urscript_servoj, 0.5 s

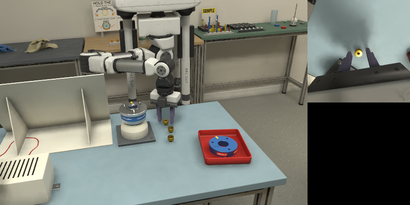R joints 70 95 -81 130 -80 94 -90, 600 -29 26, -1 0 -100, 49 87 0, 42. Torso joints 556. Base. Camera 1557 -156 588, -89 7 -45, 10 99 -4
servoj([1.2214, 1.6546, -1.4206, 2.2695, -1.4019, 1.6361, -1.5712])
rq_move(159)
set_torso([0.556])
set_base([0.000, 0.000, 0.0000])

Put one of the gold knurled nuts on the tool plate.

servoj([1.2226, 1.6473, -1.4361, 2.2725, -1.4179, 1.6282, -1.5714])
rq_move(235)
set_base([0.000, 0.000, 0.0001])
